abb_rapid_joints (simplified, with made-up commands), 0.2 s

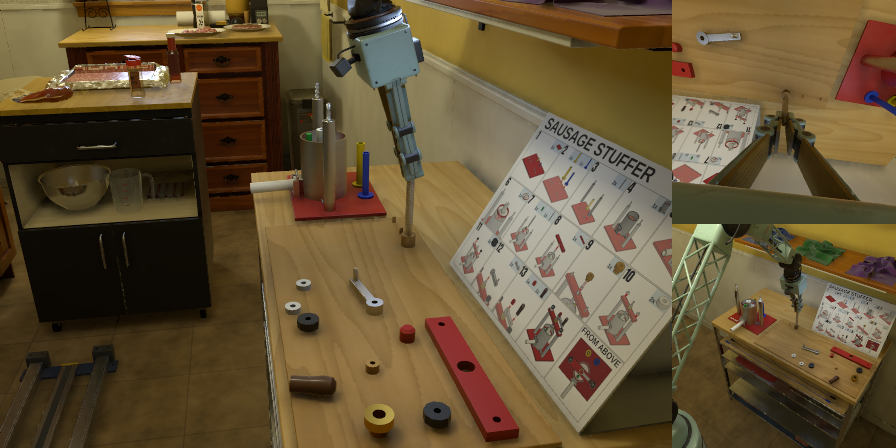R joints -3 40 93 -2 31 4, 946 38 1033, 28 0 -96, 0 100 0, 8. Torso joints 147. Base. Camera 656 -946 1378, 14 90 -41, 99 -16 -1
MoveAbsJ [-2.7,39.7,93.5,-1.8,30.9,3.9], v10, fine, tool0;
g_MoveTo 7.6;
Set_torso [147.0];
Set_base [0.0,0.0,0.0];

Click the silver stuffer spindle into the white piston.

MoveAbsJ [-3.1,37.3,93.8,-1.5,32.9,3.4], v200, fine, tool0;
g_MoveTo 0.0;
Set_base [0.1,0.0,0.0];
